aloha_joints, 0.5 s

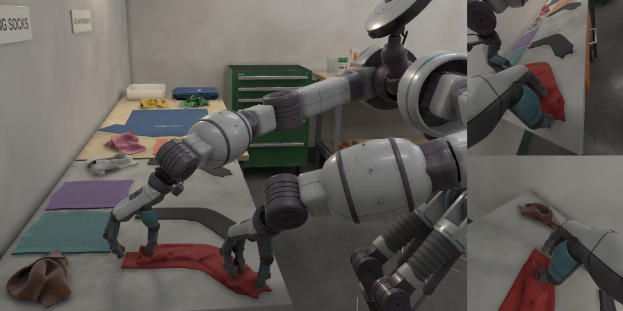R joints 110 -24 -88 22 52 -60 56, 940 328 837, -1 0 -100, 100 1 -1, 50, tips 21 23 153, 30 93 155, 6 93 154. L joints -45 103 57 97 122 -44 -54, 671 469 836, -1 0 -100, -58 81 0, 50, tips 21 -23 153, 29 -92 155, 6 -94 155. Torso joints 391. Base. Camera 818 1332 1394, -12 -95 -30, -99 12 1
[-0.789, 1.791, 0.991, 1.687, 2.131, -0.765, -0.937, 0.42, 0.021, -0.023, 0.153, 0.029, -0.092, 0.155, 0.006, -0.094, 0.155, 1.924, -0.414, -1.544, 0.388, 0.899, -1.043, 0.969, 0.42, 0.021, 0.023, 0.153, 0.030, 0.093, 0.155, 0.006, 0.093, 0.154, 0.391, 0.000, 0.000, 0.000]

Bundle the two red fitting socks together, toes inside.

[-0.733, 1.776, 0.998, 1.701, 2.113, -0.820, -0.898, 0.42, 0.021, -0.023, 0.153, 0.029, -0.093, 0.155, 0.006, -0.093, 0.154, 1.958, -0.394, -1.519, 0.434, 0.901, -1.088, 0.970, 0.42, 0.021, 0.023, 0.153, 0.030, 0.094, 0.155, 0.006, 0.094, 0.154, 0.391, 0.000, 0.000, 0.000]
